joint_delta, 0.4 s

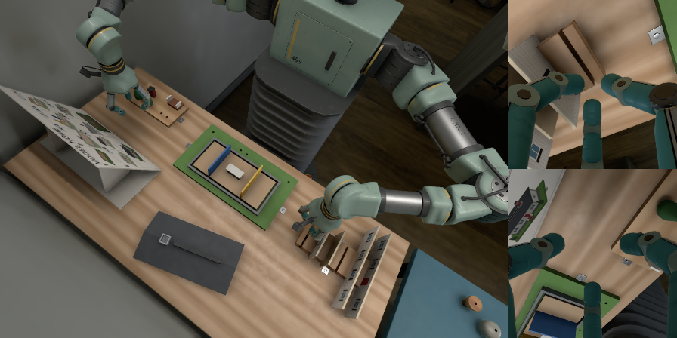R joints 89 68 -90 103 -125 108 0, 454 -411 168, 0 1 -100, -100 1 0, 57, tips 0 -36 146, 31 18 146, -32 18 147. L joints 95 53 -109 118 -121 90 -52, 425 260 113, 0 0 -100, -1 -100 0, 19, tips 0 18 146, 15 -9 146, -15 -9 146. Torso joints 388. Base. Camera 732 151 859, -42 -16 -89, -55 82 11

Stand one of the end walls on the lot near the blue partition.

R500499500499500500500501t500499500i500500500m500500500 L514574480463510493390501t500500500i500500500m499500501 B500500500
